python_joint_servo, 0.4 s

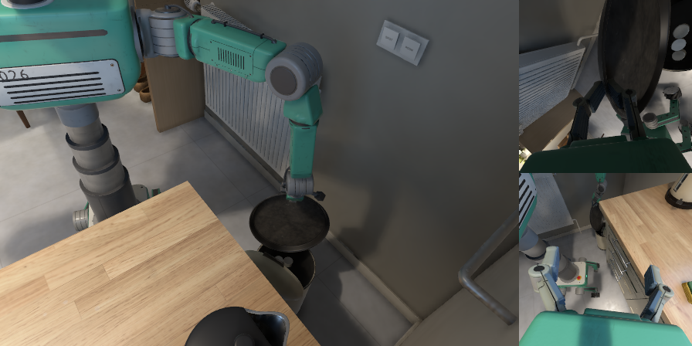R joints 151 69 36 129 -23 -45 130, 361 -207 1110, 2 84 -55, 97 -15 -20, 116. L joints 102 38 -9 92 125 34 81, 254 620 655, -47 23 -85, 79 -32 -52, 4. Torso joints 293. Base. Camera 902 218 1547, -63 26 -73, 30 95 8
right.servo_j([2.640, 1.210, 0.632, 2.251, -0.409, -0.786, 2.270])
right.gripper.move(0.116)
left.servo_j([1.777, 0.672, -0.152, 1.611, 2.180, 0.586, 1.418])
left.gripper.move(0.004)
torso.move(0.293)
base.move(0.000, 0.000, 0.000)

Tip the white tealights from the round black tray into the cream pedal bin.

right.servo_j([2.643, 1.210, 0.629, 2.251, -0.407, -0.787, 2.268])
left.servo_j([1.617, 0.524, -0.024, 1.342, 2.324, 1.018, 1.367])
left.gripper.move(0.000)
